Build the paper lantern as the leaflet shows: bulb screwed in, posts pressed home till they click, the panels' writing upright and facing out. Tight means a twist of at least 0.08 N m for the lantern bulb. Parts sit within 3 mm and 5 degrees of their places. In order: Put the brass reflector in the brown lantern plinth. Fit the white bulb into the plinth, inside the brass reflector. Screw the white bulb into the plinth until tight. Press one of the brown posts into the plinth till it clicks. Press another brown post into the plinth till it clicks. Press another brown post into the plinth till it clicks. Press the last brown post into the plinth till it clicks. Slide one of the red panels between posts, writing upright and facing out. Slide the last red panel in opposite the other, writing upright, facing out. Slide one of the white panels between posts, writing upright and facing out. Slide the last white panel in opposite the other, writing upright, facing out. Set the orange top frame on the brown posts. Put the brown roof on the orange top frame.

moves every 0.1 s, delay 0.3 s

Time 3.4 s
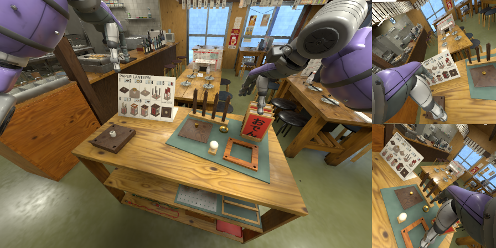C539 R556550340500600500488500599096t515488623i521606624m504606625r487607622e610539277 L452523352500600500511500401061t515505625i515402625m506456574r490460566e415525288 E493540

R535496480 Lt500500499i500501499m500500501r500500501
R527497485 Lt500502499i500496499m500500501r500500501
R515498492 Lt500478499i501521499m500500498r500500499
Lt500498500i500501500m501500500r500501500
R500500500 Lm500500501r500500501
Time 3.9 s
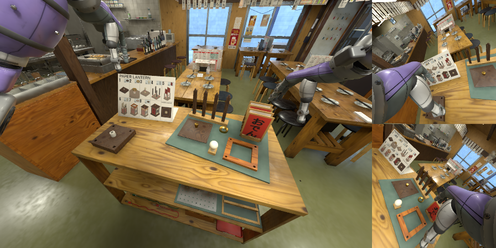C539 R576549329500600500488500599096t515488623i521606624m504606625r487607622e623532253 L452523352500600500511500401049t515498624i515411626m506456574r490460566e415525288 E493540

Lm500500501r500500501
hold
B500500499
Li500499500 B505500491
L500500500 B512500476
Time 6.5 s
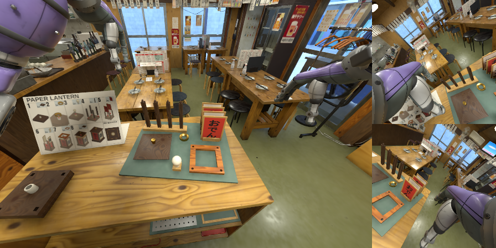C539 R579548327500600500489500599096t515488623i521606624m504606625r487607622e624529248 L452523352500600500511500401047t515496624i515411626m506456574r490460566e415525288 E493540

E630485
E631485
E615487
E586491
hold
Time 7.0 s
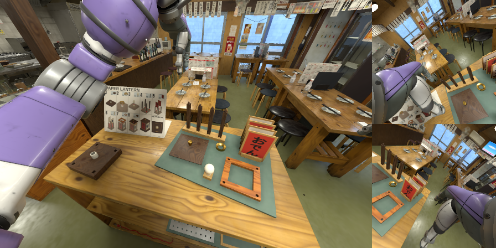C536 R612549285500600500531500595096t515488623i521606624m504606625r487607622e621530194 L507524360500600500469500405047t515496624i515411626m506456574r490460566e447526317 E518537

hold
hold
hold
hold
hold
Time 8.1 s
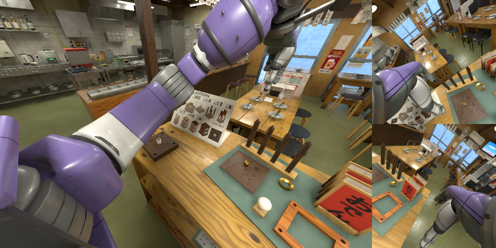C534 R626550231500600500568500573096t515488623i521606624m504606625r487607622e595532145 L566527343499600501429500429047t515496624i515411626m506456574r490460566e491526330 E543534

L523549491506513505500e508524497
L520548492507513504500e505524497
L520550492507514504500e504524497
L519552492507514503500
L518552492507513503500
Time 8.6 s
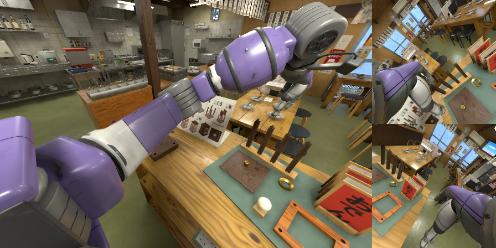C534 R626550231500600500568500573096t515488623i521606624m504606625r487607622e594532145 L580550338491599515414500448047t515496624i515411626m506456574r490460566e497536328 E543534

L517549492508513503500
L517550493508513503500
L517551493508513502500
L517551493508513501500
L517551492508514501500e505519491
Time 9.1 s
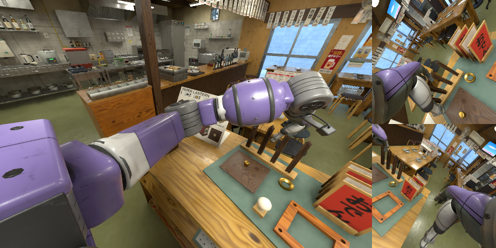C534 R626550231500600500568500573096t515488623i521606624m504606625r487607622e594532145 L588574334490595529405500469047t515496624i515411626m506456574r490460566e498546326 E543534

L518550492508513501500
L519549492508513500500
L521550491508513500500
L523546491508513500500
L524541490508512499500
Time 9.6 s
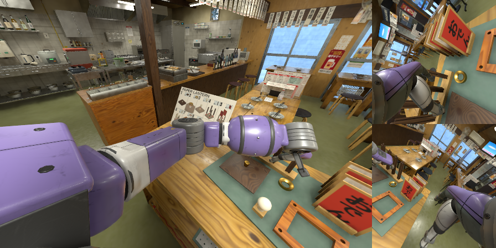C534 R626551231500600500568500573096t515488623i521606624m504606625r487607622e594532145 L599604331497589546400500494047t515496624i515411626m506456574r490460566e502560319 E543534

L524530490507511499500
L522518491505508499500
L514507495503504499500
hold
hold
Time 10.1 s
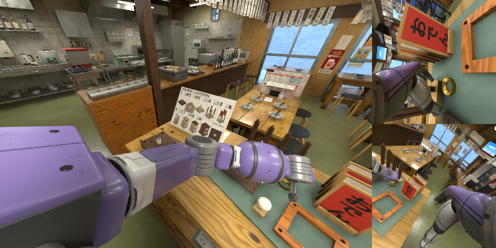C534 R626551231500600500568500573096t515488623i521606624m504606625r487607622e594532145 L611621326507583556401499514047t515496624i515411626m506456574r490460566e509567311 E543534

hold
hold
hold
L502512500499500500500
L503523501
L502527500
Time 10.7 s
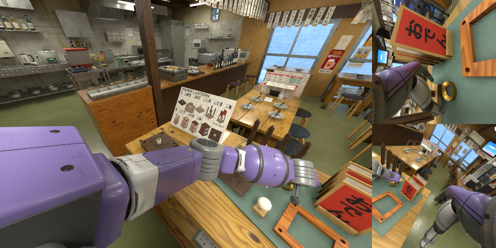C534 R626551231500600500568500573096t515488623i521606624m504606625r487607622e594532145 L613622326509582557401500516047t515496624i515411626m506456574r490460566e512567308 E543534

L501522500
L500514500
L500505500
hold
hold
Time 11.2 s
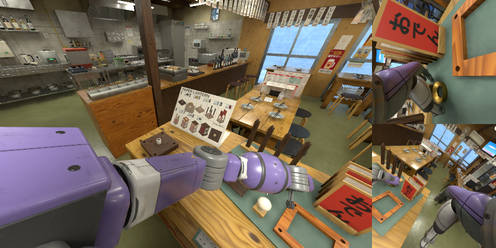C534 R626551231500600500568500573096t515488623i521606624m504606625r487607622e594532145 L614633326509582556401500516047t515496624i515411626m506456574r490460566e515571302 E543534

hold
Lt500495500i500505500
Lt500489500i500511500
Lt500488500i500511500
Lt500490500i500510500
Lt500494499m500500499r500500499
Lt501487498i501514498m500500497r500500497
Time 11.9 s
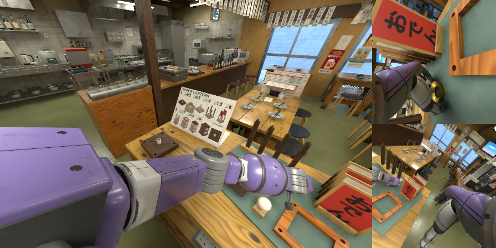C534 R626551231500600500568500573096t515488623i521606624m504606625r487607622e594532145 L614633326509582556401500516037t515489624i515418626m506456574r490460566e515571302 E543534

Lt502480497i503521496
Li502520496m500500497r500500497
Lt501477496i502523495m500500497r500500497
Lm500500497r500500497
Lt501476496m500500497r500500497
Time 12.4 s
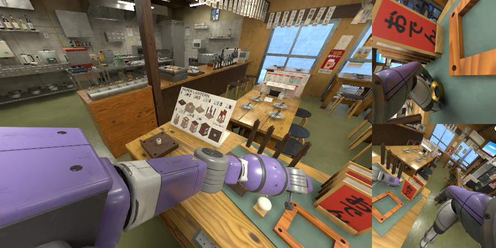C534 R626551231500600500568500573096t515488623i521606624m504606625r487607622e594532145 L614633326509582556401500516032t515486624i515422625m506456571r490460564e515571302 E543534

hold
Lm500500497r500499497
E497503
Lm500500497r500499498 E491509
E487513
Lm500499498r500499499
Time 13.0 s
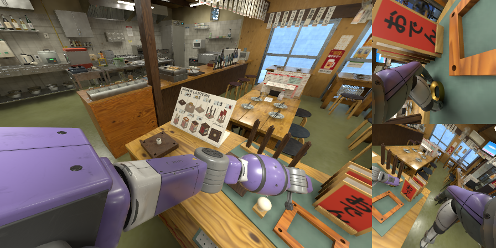C534 R626551231500600500568500573096t515488623i521606624m504606625r487607622e594532145 L614633326509582556401500516032t515486624i514422625m506456566r490459558e515571302 E543534

hold
hold
hold
hold
hold
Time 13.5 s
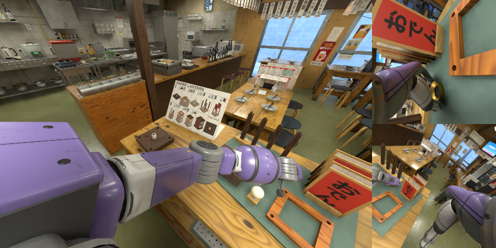C536 R626550237500600500565500576096t515488623i521606624m504606625r487607622e598531150 L609632331506582557401500511033t515486624i514422625m506455563r490458556e511570303 E540537

hold
L500489500e497494508
L499478500e494490514
L494473502500498500500e490490517
L487475504500495500500e486493517
L474477510500492500500e476496522
L462480515500489500500e467498525
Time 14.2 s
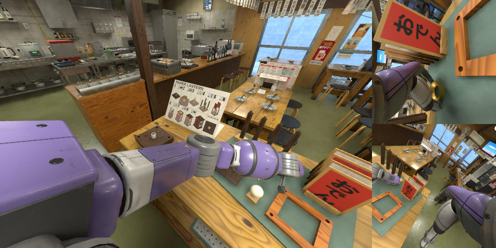C536 R625549237500600500565500576096t515488623i521606624m504606625r487607622e598530150 L608626331506582557401500511033t515486624i514422625m506455563r490458556e510568306 E540537

L452484519500488500500e461500526
L449488519500487500500e459501523
L448491519500487500500e460501519
L448492520500487501500e460499516
L448493520499487501500e461498514
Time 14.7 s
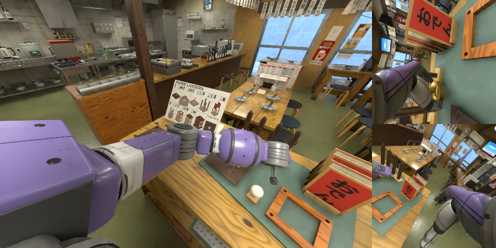C536 R626549237500600500565500576096t515488623i521606624m504606625r487607622e598530150 L591616338497582557400501494033t515486624i514422625m506455563r490458556e496566318 E540537

L448495520499487501500e461498511
L448496520500487500500e461498509
L447496520500487500500e460496507
L447498520500488501500e461495505
L448496521500488501500e462493504
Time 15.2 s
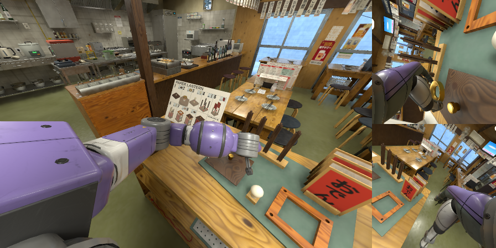C536 R626549237500600500565500576096t515488623i521606624m504606625r487607622e598530150 L560612350483582554405501469033t515486624i514422625m506455563r490458556e471565327 E540537

L448498520500487501500e462493502
L447498520500487500500e462492500
L448498520500487500500e463490498
L448499520500487501500
L447499520500487501500
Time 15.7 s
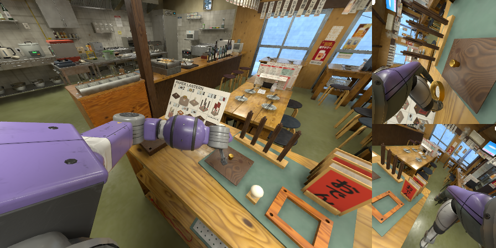C536 R625549237500600500565500576096t515488623i521606624m504606625r487607622e598530150 L535610359472582550413501451033t515486624i514422625m506455563r490458556e454563329 E540537

L447500520500488500500
L449500520500488500500
L449501520500487501500t500476496r500499499
L449501520500487501500
L447502520500487500500
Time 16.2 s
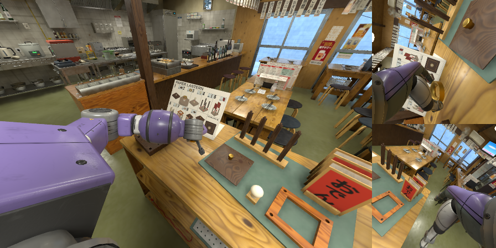C536 R626549237500600500565500576096t515488623i521606624m504606625r487607622e598530150 L504610371461582541428500431033t515486624i514422625m506455563r490458556e431556326 E540537

L448501520500488500500e475482491
L446502521500488500500e478482491
L447503521500487500500e481485491
L449505519500488500500
L453506518500489500500
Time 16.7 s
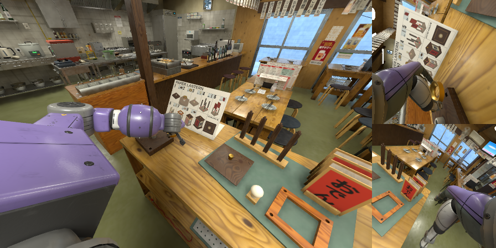C536 R625549237500600500565500576096t515488623i521606624m504606625r487607622e598530150 L476611381452582531446500416032t514486624i514422625m506455563r490457555e418548321 E540537

L460507516500490501500
L474511510500493501500
L486513505500496500500
L494510502
hold
